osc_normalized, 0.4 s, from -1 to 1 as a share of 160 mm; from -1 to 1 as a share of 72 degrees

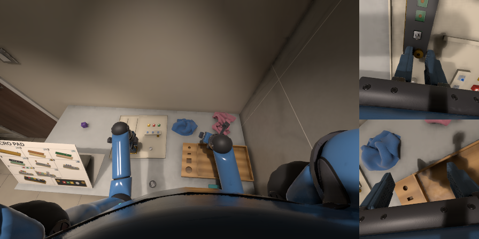R 384 -214 162, 49 -9 -87, -47 -86 -18, 94. L 441 225 50, 0 -1 -100, 99 -16 0, 24. Base. Camera 99 -9 840, 53 -7 -84, -14 -99 0

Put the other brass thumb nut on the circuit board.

[0.000, 0.000, 0.000, 0.000, 0.000, 0.000, -1.00, 0.130, -0.297, 0.067, 0.001, -0.002, 0.403, 0.48, 0.000, 0.000, 0.000]
